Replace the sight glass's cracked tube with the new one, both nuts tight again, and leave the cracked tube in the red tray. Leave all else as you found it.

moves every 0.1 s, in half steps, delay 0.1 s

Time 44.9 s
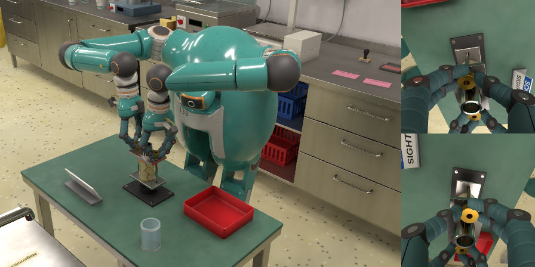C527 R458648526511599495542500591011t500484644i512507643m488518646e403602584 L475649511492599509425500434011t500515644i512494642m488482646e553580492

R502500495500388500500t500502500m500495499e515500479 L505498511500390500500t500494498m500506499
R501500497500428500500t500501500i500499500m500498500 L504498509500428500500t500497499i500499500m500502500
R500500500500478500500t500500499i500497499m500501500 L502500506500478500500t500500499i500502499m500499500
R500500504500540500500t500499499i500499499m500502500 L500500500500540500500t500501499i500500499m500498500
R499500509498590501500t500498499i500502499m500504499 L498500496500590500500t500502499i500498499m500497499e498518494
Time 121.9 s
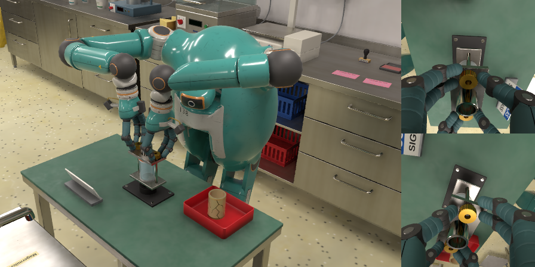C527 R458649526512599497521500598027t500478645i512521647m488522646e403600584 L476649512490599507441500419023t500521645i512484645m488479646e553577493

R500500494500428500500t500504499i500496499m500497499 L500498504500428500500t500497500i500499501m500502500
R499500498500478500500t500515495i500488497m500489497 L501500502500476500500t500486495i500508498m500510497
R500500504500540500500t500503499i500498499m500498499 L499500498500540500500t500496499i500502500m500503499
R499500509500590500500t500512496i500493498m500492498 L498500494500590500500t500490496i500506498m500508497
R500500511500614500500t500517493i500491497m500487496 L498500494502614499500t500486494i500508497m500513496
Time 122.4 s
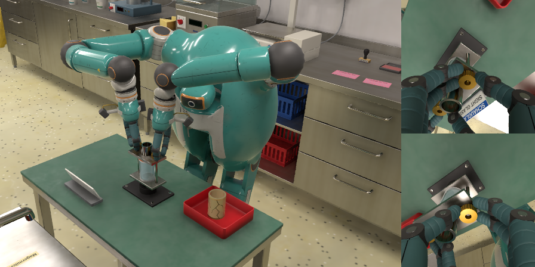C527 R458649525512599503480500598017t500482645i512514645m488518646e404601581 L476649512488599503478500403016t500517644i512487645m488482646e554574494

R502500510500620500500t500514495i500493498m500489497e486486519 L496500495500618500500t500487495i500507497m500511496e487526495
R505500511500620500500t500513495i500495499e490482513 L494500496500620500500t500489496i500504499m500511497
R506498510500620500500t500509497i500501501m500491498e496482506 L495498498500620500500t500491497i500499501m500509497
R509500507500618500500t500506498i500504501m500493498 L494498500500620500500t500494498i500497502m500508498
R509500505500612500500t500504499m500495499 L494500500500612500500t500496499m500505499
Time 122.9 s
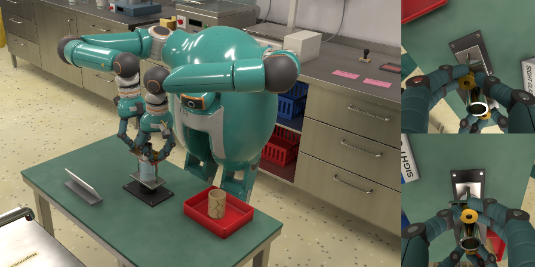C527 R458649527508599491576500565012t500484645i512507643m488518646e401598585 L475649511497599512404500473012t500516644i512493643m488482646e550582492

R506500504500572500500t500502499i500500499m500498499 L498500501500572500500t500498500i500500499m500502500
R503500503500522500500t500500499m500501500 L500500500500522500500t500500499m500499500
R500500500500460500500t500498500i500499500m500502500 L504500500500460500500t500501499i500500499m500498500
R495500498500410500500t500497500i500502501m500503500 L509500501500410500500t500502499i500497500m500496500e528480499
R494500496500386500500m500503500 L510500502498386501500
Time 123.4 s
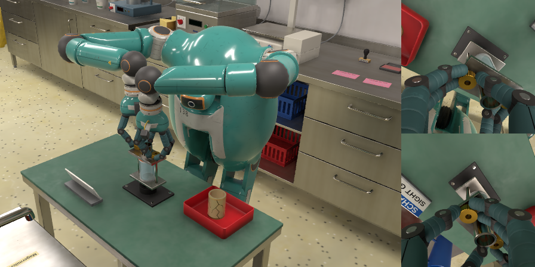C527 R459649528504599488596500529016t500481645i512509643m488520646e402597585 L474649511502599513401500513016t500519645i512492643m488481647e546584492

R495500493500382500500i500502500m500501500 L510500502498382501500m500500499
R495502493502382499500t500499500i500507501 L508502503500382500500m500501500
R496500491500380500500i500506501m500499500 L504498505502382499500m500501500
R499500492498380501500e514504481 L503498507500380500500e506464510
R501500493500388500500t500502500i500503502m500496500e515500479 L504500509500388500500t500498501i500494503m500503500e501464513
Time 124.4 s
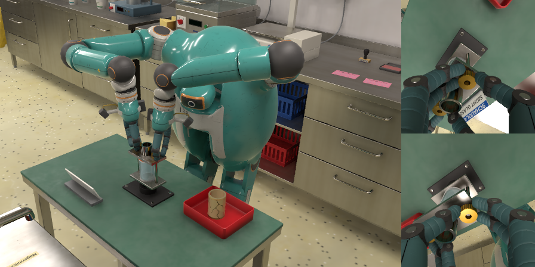C527 R458650525512599502480500598013t500484644i512510643m488518646e404601582 L476649512488599503477500403012t500516644i512491644m488482646e554574494

R503498512500620500500t500514495i500502502m500488496e486486519 L495498498500618500500t500492497i500496502m500511497
R505500511500622500500t500510496i500508504m500490497e490482513 L495498498500618500500t500494499i500494504m500509498
R506500510500620500500t500507498i500509504m500492498 L495500498501620502500t500496499i500493503m500507498
R510500509500620500500t500504499i500508503m500494499 L494500500501620502500t500498499i500494502m500505498e470520502
R509500507500612500500t500502499i500503501m500496499 L494500500500612500500t500499500i500498501m500503499
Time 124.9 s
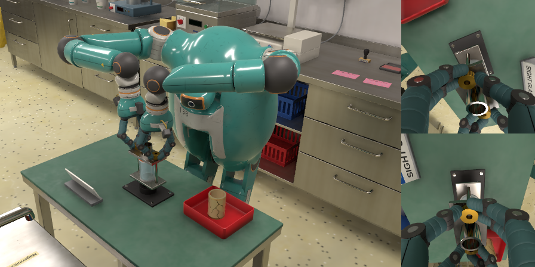C527 R458650527507599490583500556013t500484645i512509644m488519646e402597585 L474649511498599513401500483014t500517645i512490645m488482646e548583492

R506500504500574500500t500502499i500498499m500499500 L496500502498574501500t500499500i500502500m500501500
R503500501500522500500t500501499i500496498m500501500 L500502500500524500500t500499500i500503499m500499500
R499500498500460500500t500499500i500498499m500502500 L504500500500460500500t500501500i500500499m500498500
R495500498500410500500t500498500i500501500m500504500 L507500501500408500500t500502499i500497499m500496500
R494500496500386500500i500502500 L510500502500386500500t500503500i500496500m500496500
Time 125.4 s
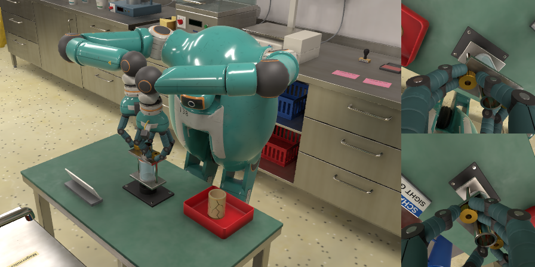C527 R459650527504599488596500529015t500482645i512509643m488520646e402597585 L474649511502599513401500514016t500518645i512491644m488481647e547584492

R495500493500382500500m500501500 L510500502500382500500m500499500e529470501
R497500493500380500500t500499499m500498500e505508491 L508500503500382500500t500502500e522464506
R497498493500380500500e510504487 L505500507500382500500t500501500i500496501
R499498492500382500500t500500499e515504483 L503498507500382500500i500494501
R499502492500390500500t500502501i500507503m500497500e516508480 L503500507499388498500t500497500i500496502m500504500
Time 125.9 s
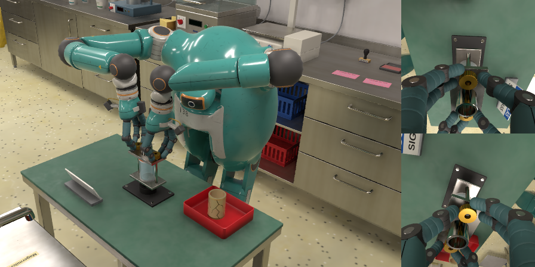C527 R458649526512599497521500598019t500479644i512510643m488521646e403599584 L476649512490599507440500420023t500522645i512487644m488478647e553576493

R500502494500426500500t500505499i500501501m500495499 L502500504502426499500t500493498i500503500m500506498
R499500498500476500500t500517493i500492497m500486495 L501500502500476500500t500498500i500499501m500503500
R500498504500540500500t500526486i500480491m500479491 L500500496500540500500t500492497i500505498m500506498
R499498509498592501500t500520491i500486495m500484494 L498498494500592500500t500485494i500510496m500512496
R500498511498616501500t500514495i500497500m500486495 L497500493500614500500t500483492i500512495m500515494
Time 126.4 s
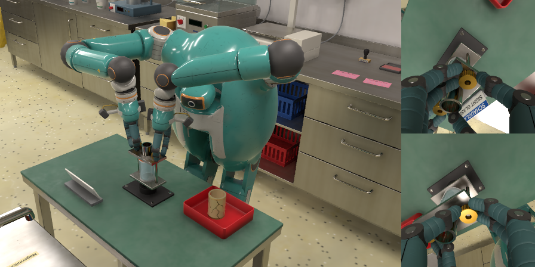C527 R458650525512599503480500598010t500484643i512505642m488517646e405601581 L476649512488599503478500403018t500518644i512485646m488482646e554573494

R503498512500620500500t500508498i500510506m500491498e486484519 L494498496500618500500t500487495i500508498m500515495
R505498511500620500500t500506499i500512506m500492498e490480513 L493498499500620500500t500489496i500502500m500513496
R506498510500620500500t500504499i500511505m500494498e496484506 L492498501500620500500t500491497i500499501m500512496
R509500507500620500500t500501500i500505501m500496499e502486499 L492498501500620500500t500494499i500496502m500510497
R510500502500612500500t500500499i500501500m500497499 L492500506503612501500t500498499m500506498
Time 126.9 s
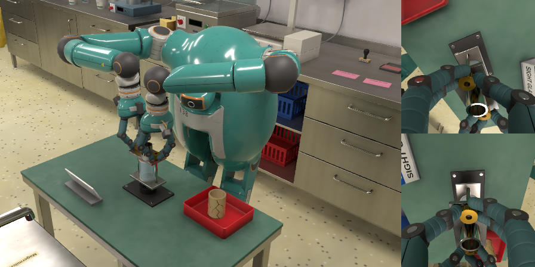C527 R458650527508599491576500565014t500483644i512509645m488519646e401598586 L475649510497599511404500472010t500515643i512495642m488482646e550581492

R506500504500572500500t500501500i500498500m500499500 L494500511503574501500t500499500i500499500m500502500
R502500506500530500500t500501500i500498500m500501500 L497500514500534500500t500502500i500502499m500498501
R502500504500508500500t500500499i500501500m500503500 Lt500503500i500500499m500496500
R501500502t500498500i500503500m500504500 Lt500503500i500498500m500496500
Rt500497500i500504500m500504500
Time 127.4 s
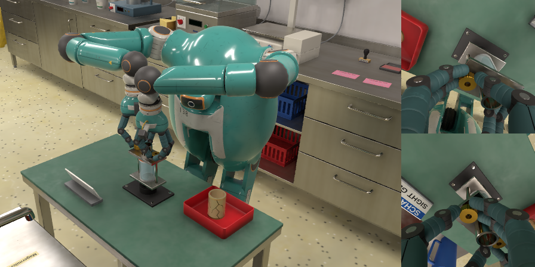C527 R459650528502599488599500515016t500481645i512509645m488520647e403596584 L473649511503599512404500527014t500517644i512493643m488480647e545584492

Rt500498500m500501500 Li500498500m500499500
Ri500508500 Lt500500499
Rt500499500i500508501
Ri500507501
Rt500499501 L502500499500498500500
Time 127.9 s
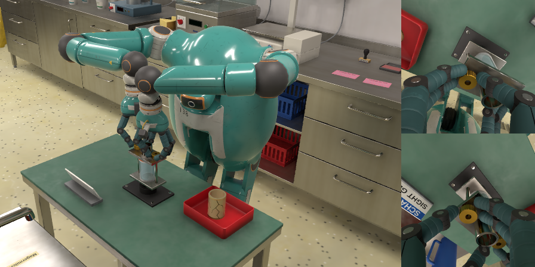C527 R459650528502599488599500515024t500479645i512517646m488522647e403596584 L474649511503599512404500527018t500520644i512491643m488478647e545584492

R500500500500498500500
R500500500500496500500 L500500500500496500500
R497500499500476500500 L502500499500478500500
R495500498500440500500 L504500500500444500500t500498500
R495500498500414500500i500501500 L506498500500420500500
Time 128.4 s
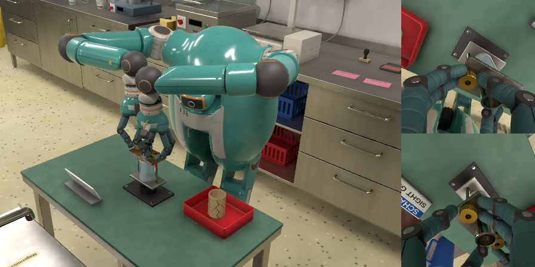C527 R459649527503599488597500523027t500478646i512521646m488522647e402596584 L474649511502599512402500520019t500520644i512491643m488478647e546584492

R497500497499406498500 L506498500500412500500e524478501
R498500494499406498500 L505500502500410500500
R499500492500406500500 L502498506500412500500
R502500490500406500500 L499500507502412499500t500499499
R507498491500406500500e512502482 L496498506500412500500
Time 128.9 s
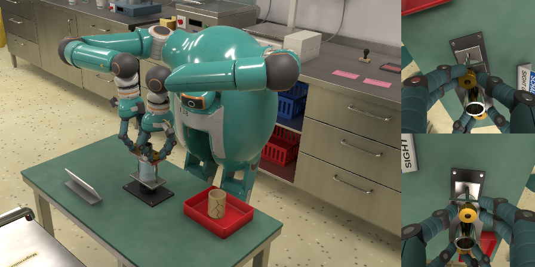C527 R458650526511599494549500587027t500477646i512522646m488522647e402599585 L475649512493599510416500446018t500519644i512491643m488478647e552580492

R507498495498426501500t500505500i500496500m500495500e511498485 L494498507500432500500t500504502i500494504m500505500
R502498499498462501500 L494498507500466500500
R498500501500488500500t500505500i500496500m500495500 L492498508501490502500t500503502i500492505m500501500
Rt500501500i500499500m500499500 L493500505500496500500t500489496i500502499m500510496
R498502501500516500500t500513495i500492497m500492497 L494500502500516500500t500475489i500514494m500518492
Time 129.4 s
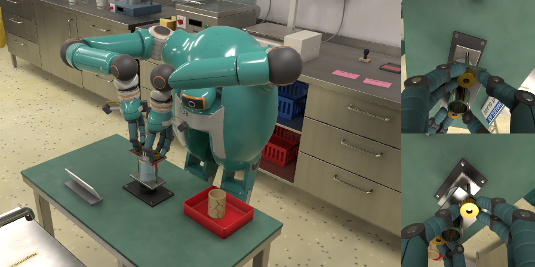C527 R460649525512599500500500600020t500481646i512518646m488518647e404600582 L475649512490599506451500413021t500522645i512488645m488480647e553576493

R499500503500548500500t500523488i500483493m500484493 L494500500500550500500t500468483i500524488m500526488
R497500503500580500500t500527486i500481492m500481492 L494498502501580502500t500471484i500524488m500524489e490516498
R498500505500600500500t500524488i500483493m500483493 L494498502501600502500i500524488m500525489
R500498504500604500500t500524488i500483493m500481492 L495498504501606502500t500473485m500524489
R500498504500594500500 L495498504500598500500t500474486i500523489m500523490
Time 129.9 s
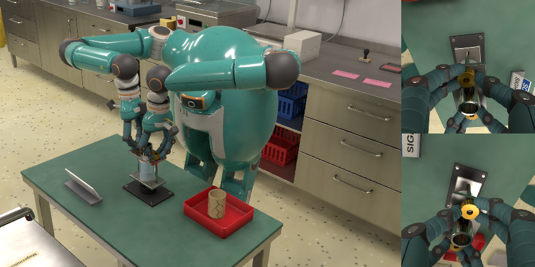C527 R459649525511599494549500587014t500484645i512515645m488516646e403599584 L474649512494599510416500446013t500515643i512488645m488484645e551580492

R499498503500568500500i500484494e499486503 L498498505500572500500
R501498502500534500500 L498498505500536500500
L500498504t500475487i500523489m500521491
Rt500523489i500486495
Rm500481492 L500498504501504502500t500476488i500522489
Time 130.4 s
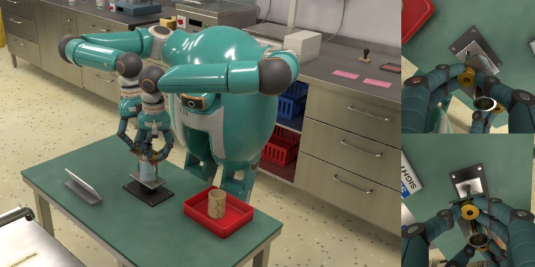C527 R459649526507599490584500554014t500484645i512514645m488517646e403597584 L474649512500599512400500493013t500516643i512488645m488484646e547583492

Rt500512495i500493497m500490496 Lt500487495i500512496m500511496
R502500499500502500500t500501500i500500499m500499500 L499498503501506502500t500500499i500501500m500501500
R502500499500504500500t500499500i500502500m500501500 Lt500501500i500499500m500498500
Rt500498500i500503500m500502500 L499500503500506500500t500502500i500498500m500497500
R500500500498482501500t500498499i500503500m500503500 L501500502500486500500i500499499
